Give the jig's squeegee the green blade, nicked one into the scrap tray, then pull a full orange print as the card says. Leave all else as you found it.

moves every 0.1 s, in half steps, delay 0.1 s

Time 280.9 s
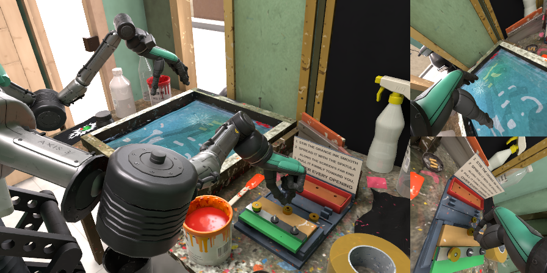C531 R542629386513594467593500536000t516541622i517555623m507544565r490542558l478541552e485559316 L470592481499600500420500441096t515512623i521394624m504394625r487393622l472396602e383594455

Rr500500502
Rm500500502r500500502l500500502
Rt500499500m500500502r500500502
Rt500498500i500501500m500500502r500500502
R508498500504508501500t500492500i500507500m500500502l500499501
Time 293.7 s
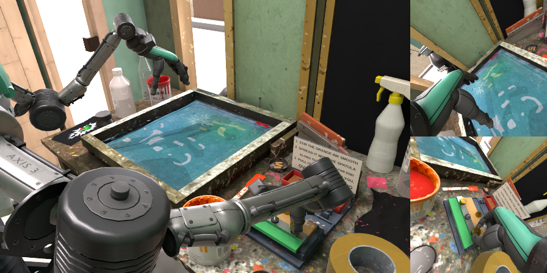C531 R543630368500600498518501598006t516534624i516564625m507545563r490542556l478541551e479556300 L470592481500600500420499441096t515512623i521394624m504394625r487393622l472396602e383594455

R499498498502570501500
R499498498500568500500
R498498499500566500500
R500498500500566500500
R500498500500568500500
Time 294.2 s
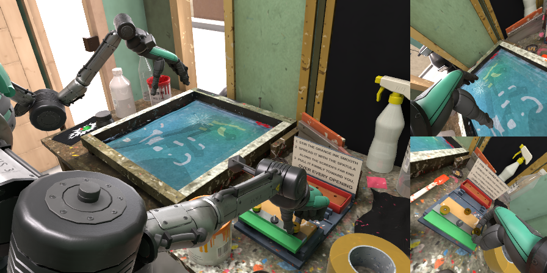C531 R543630368500600500571501570006t516534624i516564625m507545563r490542556l478541551e475550292 L470592481499600500420499441096t515512623i521394624m504394625r487393622l472396602e383594455

R501498498498578499500t501513496i502484495
R501498498498592499500
R502498499499604498500
R502498499499614498500
R502498499498620499500t500513496i502486496
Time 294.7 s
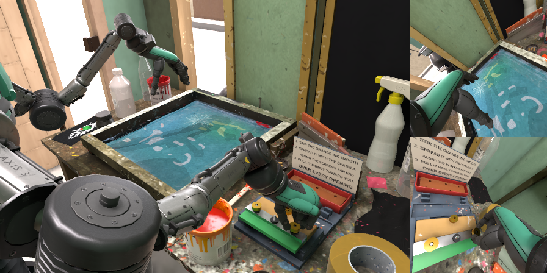C531 R543630369500600500600500498007t516533625i515563625m507545563r490542556l478541551e477555296 L470592481499600500420499441096t515512623i521394624m504394625r487393622l472396602e383594455

R502498499498622501500t500513496i502487496
R502498499498620501500t500513496i502489497e523540607
R502498501498620501500t500512496i501491497
R500498500496598501500t501511497
R498498499498554501500i501492498
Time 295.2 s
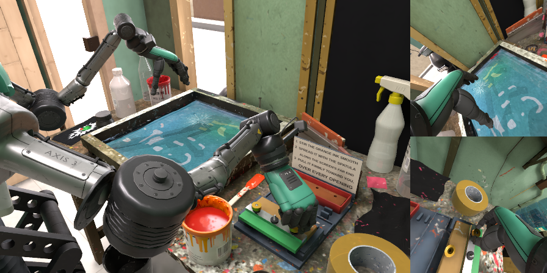C531 R543630369500600500546500411008t514531625i515563625m507545562r490542556l478541551e482567321 L470592481499600500420500441096t515512623i521394624m504394625r487393622l472396602e383594455

Rt503513496i502490497
Rt502515495i502488496
hold
R501498498500500500500t501508498i501493498
R502500499500504500500t500501500i500499500
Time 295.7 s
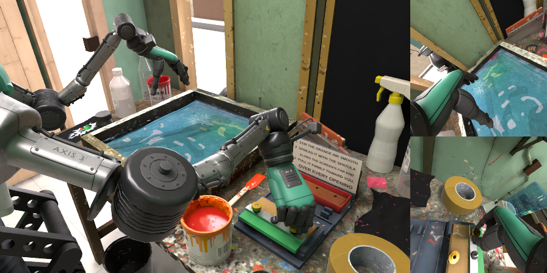C531 R543630369500600500533500406007t515532624i516563625m507545562r490542556l478541551e483568328 L470592481499600500420499441096t515512623i521394624m504394625r487393622l472396602e383594455

R502500499500484500500t500499500i500501500
R502500501501436498500t500499500i500502500e499484439
R500500500502396499500t500498500i500502500
R494500498502380501500t501498500i500503500
R494500498500378500500t500494499i500505500m500499504r500498502l500499502
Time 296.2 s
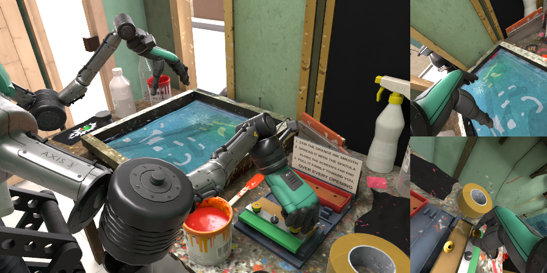C531 R544630369500600500574500433012t515528625i516565625m507545562r490542556l478541551e482565317 L470592481499600500420499441096t515512623i521394624m504394625r487393622l472396602e383594455

R494500498500376500500t500494499i500503500m500499506r500498506l500499503
R496500501502380501500t500497499i500502500m500500506l501497504
R496500501504390501500m500500506l501499505e479450437
R496500501504400501500t500501500m500499505r500500502
R498498499504414499500m500500502r500500502l500501503
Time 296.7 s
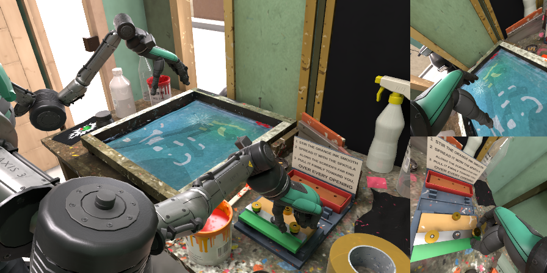C531 R543630369499600498595501530019t515523624i516569625m507544571r490540562l479539557e476555295 L470592481500600500420500441096t515512623i521394624m504394625r487393622l472396602e383594455

R500498500504426499500m500500502r500500502l500500502
R501498498502434501500r500500502
R502498499502436501500r500500502
R500500500502434499500m499500501l501500501
R502498501502434499500i499500500
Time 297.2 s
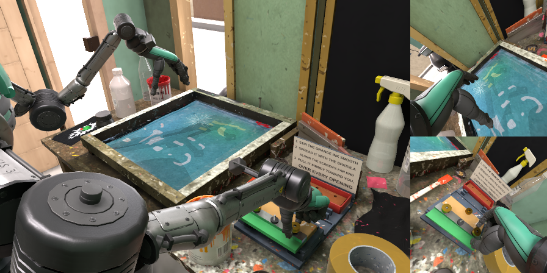C531 R543630368500600499558501581018t515524624i516569625m507544573r490540565l478539559e475551292 L470592481499600500420500441096t515512623i521394624m504394625r487393622l472396602e383594455

R500498500502432501500m500500501e513514527
R500498500502422501500
R502500501502402499500
R500502500502390499500
R500502500502396499500
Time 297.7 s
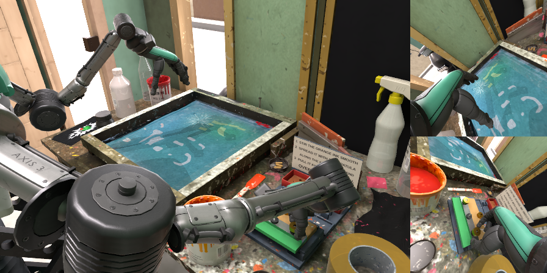C531 R543630368500600499489501599018t515524624i515570625m506544574r490540566l479539560e480557302 L470592481500600500420500441096t515512623i521394624m504394625r487393622l472396602e383594455

R500502500501406498500
R498500501500434500500
R498498501498470499500
hold
hold
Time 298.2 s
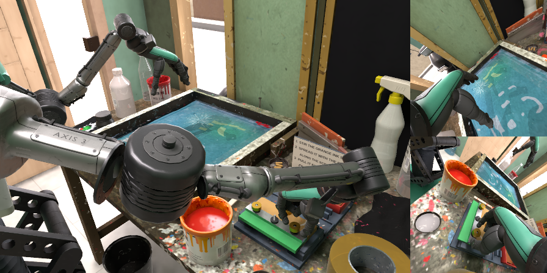C531 R543631368500600500437500578018t515524624i515570625m507544574r490540566l479539560e486560327 L470592481499600500420499441096t515512623i521394624m504394625r487393622l472396602e383594455

hold
hold
Rt500503500i500497500
R500498500i500496500
Rt500503500i500496500
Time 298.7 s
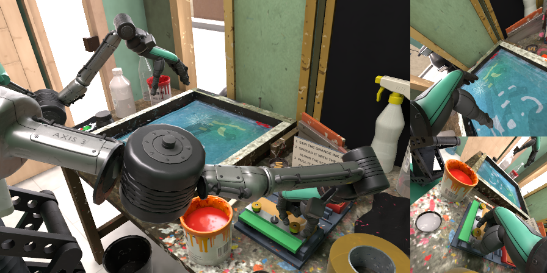C531 R543631368500600500437500578016t515525624i515568625m507544574r490540566l479539560e486560327 L470592481499600500420499441096t515512623i521394624m504394625r487393622l472396602e383594455

Rt499503500i500496500
Ri500496500
Rt500503500i500501500
Rt500503501i500501500
Rt500499500i500497499
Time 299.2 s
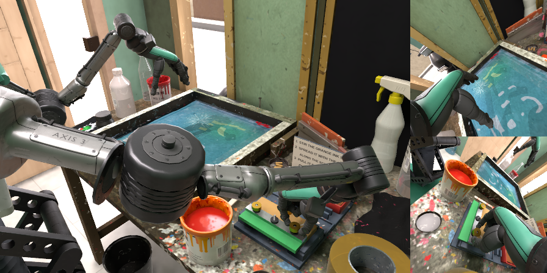C531 R543631368500600500437501578011t515530624i515566626m506544574r490540566l479539560e486560327 L470592481499600500420499441096t515512623i521394624m504394625r487393622l472396602e383594455

Rt501504499i501491498m500500499r500500499l500500499
Rt501511496i502484496m500500497r500500497l500500497
R500500500500510500500t502515495i503481494
R501500498500542500500t501514496m500500497r500500497l501500497
R501498498499572502500m500500497r500500497l501501498
R499496498499592502500t501514496i503484495m500500497l501501498e467488380
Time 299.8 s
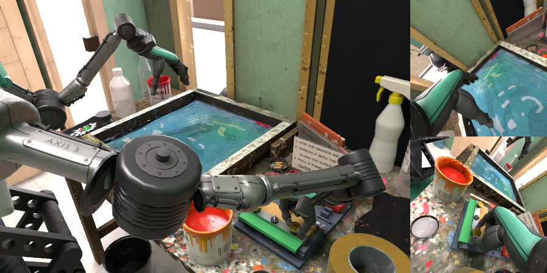C531 R543631368500600499453501588007t515531623i515563625m507544571r490540562l479539556e485560321 L470592481499600500420499441096t515512623i521394624m504394625r487393622l472396602e383594455

R501498498500606500500m500500497r500500497l500500498
R499498498500606500500
R498496499500590500500t504513496m500500497r500501497l500500498
R498498499500576500500
R500498500500570500500m500500497r500501498l500501498
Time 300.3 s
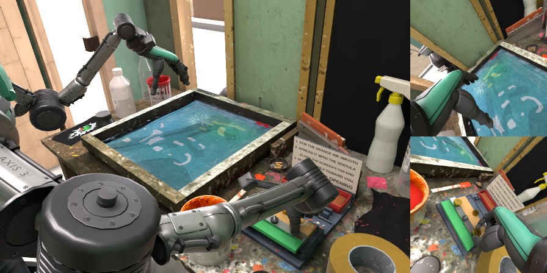C531 R543630368500600499535501594007t514532624i516563625m507544566r490541558l479540553e477555296 L470592481499600500420499441096t515512623i521394624m504394625r487393622l472396602e383594455

R498498499500568500500
R498498499498566499500t504514496m500501498r500501499
R498498499498566499500
R498498499498568499500m500501499r500501499l500501499
R498498499498582499500
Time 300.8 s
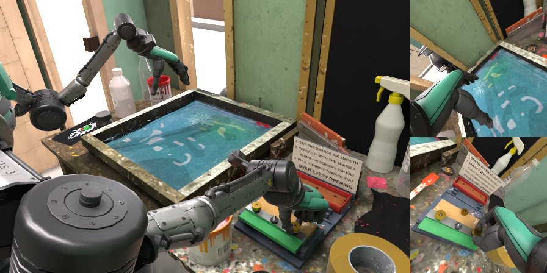C531 R543630369500600500582501558007t514532624i516563625m507545563r490542557l478541552e475551292 L470592481499600500420499441096t515512623i521394624m504394625r487393622l472396602e383594455

R500498500498594499500
R500498500498606499500
R502498501498616499500e525542570
R502498501498622499500
R502498501496622501500
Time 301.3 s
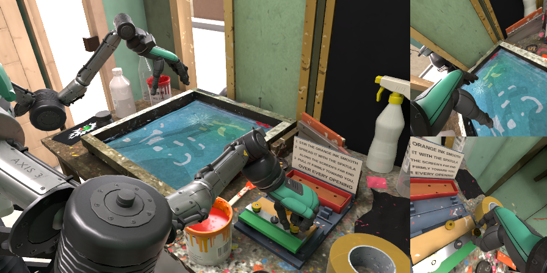C531 R543630369500600501596500471008t515531624i516562625m507545563r490542556l478542551e478559301 L470592481499600500420500441096t515512623i521394624m504394625r487393622l472396602e383594455

R502498501495622503500
R502498501498620501500t504516495i501486495r500501500e518528616
R500498500498588501500
R498498499498540501500
hold
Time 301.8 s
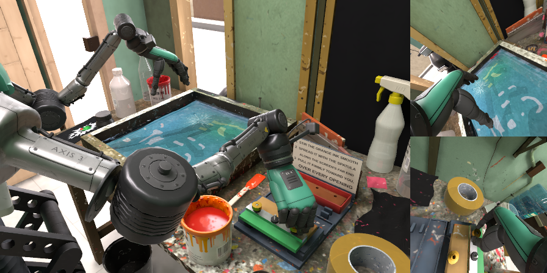C531 R544630369501600500534500406008t514530624i515561625m507545563r490543556l478542551e483567326 L470592481499600500420499441096t515512623i521394624m504394625r487393622l472396602e383594455

hold
hold
hold
R500496500500504500500t503511497i501491497
R500496500500498500500t500502499i500498499
